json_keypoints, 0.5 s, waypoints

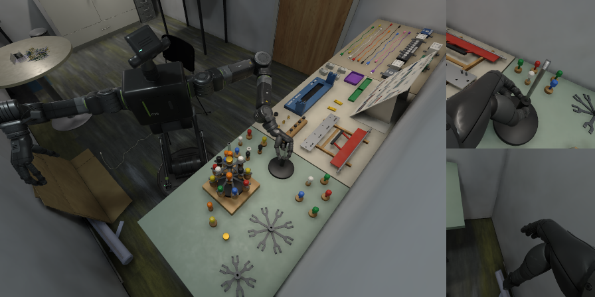R 397 -399 281, 3 20 -98, 99 -15 0, 96, tips 15 -12 123, 21 106 124, 4 106 125, -13 107 122, -28 104 102. L 431 517 84, 74 -24 -63, -30 -95 1, 7, tips 15 -32 124, 15 -62 125, 6 -45 62, -10 -43 56, -22 -42 51. Base. Camera 939 181 913, -60 7 -80, 20 98 -6
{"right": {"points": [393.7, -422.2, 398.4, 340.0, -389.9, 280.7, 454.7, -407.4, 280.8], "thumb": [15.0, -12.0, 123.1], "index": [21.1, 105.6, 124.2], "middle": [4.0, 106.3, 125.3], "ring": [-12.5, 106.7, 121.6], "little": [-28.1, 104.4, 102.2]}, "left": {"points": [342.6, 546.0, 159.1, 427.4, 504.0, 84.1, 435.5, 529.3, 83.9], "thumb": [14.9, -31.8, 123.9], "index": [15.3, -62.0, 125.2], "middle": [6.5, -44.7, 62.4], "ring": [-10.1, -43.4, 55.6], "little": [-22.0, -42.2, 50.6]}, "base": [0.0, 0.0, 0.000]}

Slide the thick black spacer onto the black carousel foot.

{"right": {"points": [393.9, -422.3, 398.3, 340.1, -390.0, 280.7, 454.8, -407.4, 280.7], "thumb": [14.9, -12.0, 123.1]}, "left": {"points": [342.2, 546.3, 146.8, 426.2, 501.6, 71.8, 436.1, 532.8, 71.4], "thumb": [15.8, -25.9, 124.2], "index": [15.3, -67.4, 125.5], "middle": [6.5, -44.7, 63.3], "ring": [-10.2, -43.7, 55.5], "little": [-21.7, -42.2, 50.5]}, "base": [0.0, -0.1, 0.000]}
